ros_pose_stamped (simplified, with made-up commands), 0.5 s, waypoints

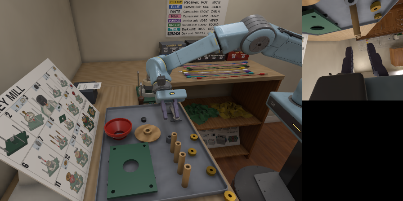R 699 240 119, -20 79 -58, -97 -24 0, 28. Camera 710 713 451, 8 -86 -50, -100 -9 0
pose: {position: {x: 0.6985, y: 0.2398, z: 0.1191}, orientation: {x: -0.700, y: 0.547, z: 0.361, w: 0.282}}
gripper: {position: 0.0280}

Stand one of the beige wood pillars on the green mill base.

pose: {position: {x: 0.6826, y: 0.2866, z: 0.0773}, orientation: {x: -0.701, y: 0.547, z: 0.360, w: 0.282}}
